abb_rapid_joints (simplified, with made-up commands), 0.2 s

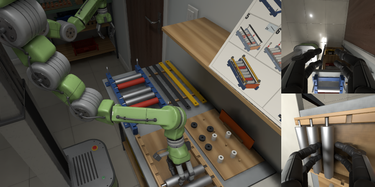R joints 36 12 11 74 131 99 25, 437 -553 36, 0 -39 -92, 1 92 -39, 36, tips 18 -26 146, 18 26 146, -18 26 146, -18 -26 146. L joints 32 -5 51 69 67 -156 -145, 442 420 170, 0 0 -100, 100 0 0, 33, tips 18 25 147, 18 -25 147, -18 -25 147, -18 25 147. Torso joints 813. Base. Camera 190 -835 799, 25 69 -68, 92 -39 -5
T_ROB_R: MoveAbsJ [35.8,11.8,10.6,73.6,130.9,99.0,24.7], v10, fine, tool0;
T_ROB_R: g_MoveTo 35.9;
T_ROB_R: Set_thumb [18.3,-25.7,146.1];
T_ROB_R: Set_index [18.4,26.2,146.0];
T_ROB_R: Set_middle [-18.4,25.7,146.4];
T_ROB_R: Set_ring [-18.4,-26.0,146.4];
T_ROB_L: MoveAbsJ [31.7,-4.8,51.5,69.2,66.8,-155.8,-144.9], v10, fine, tool0;
T_ROB_L: g_MoveTo 33.0;
T_ROB_L: Set_thumb [18.4,24.5,146.5];
T_ROB_L: Set_index [18.4,-24.5,146.9];
T_ROB_L: Set_middle [-18.4,-24.5,146.9];
T_ROB_L: Set_ring [-18.4,24.5,146.9];
Set_torso [812.6];
Set_base [0.0,0.0,0.0];

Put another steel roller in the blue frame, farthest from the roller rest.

T_ROB_R: MoveAbsJ [35.8,11.8,10.4,73.4,131.1,98.6,24.9], v10, fine, tool0;
T_ROB_R: g_MoveTo 35.7;
T_ROB_R: Set_index [18.4,26.3,146.0];
T_ROB_R: Set_middle [-18.4,25.3,146.3];
T_ROB_R: Set_ring [-18.4,-25.3,146.3];
T_ROB_L: g_MoveTo 33.1;
T_ROB_L: Set_index [18.4,-24.2,146.9];
T_ROB_L: Set_middle [-18.4,-24.2,146.9];
T_ROB_L: Set_ring [-18.4,24.2,146.9];
